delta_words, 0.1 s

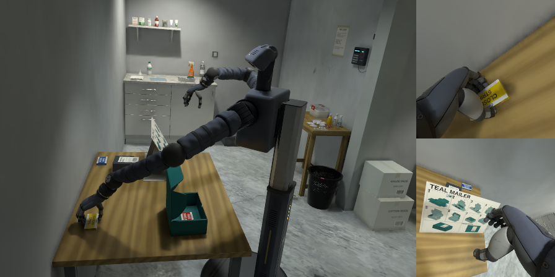R -57 447 1809, 1 100 0, -95 1 32, 67, tips 14 6 124, 21 88 125, 4 88 126, -12 88 121, -27 90 109. L -455 843 1197, 0 100 0, 98 0 18, 45, tips 16 -14 124, 21 -74 126, 4 -74 125, -13 -74 122, -28 -88 109. Base. Camera 861, 3 34 94, 100 -8 0

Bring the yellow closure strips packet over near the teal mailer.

R right 0 open 1t500499500i500500500m500500500r500500500l500500500 L up 23 tipaway 0 close 15t500488499i500506499m500504500r500503499l500501500 B500500500
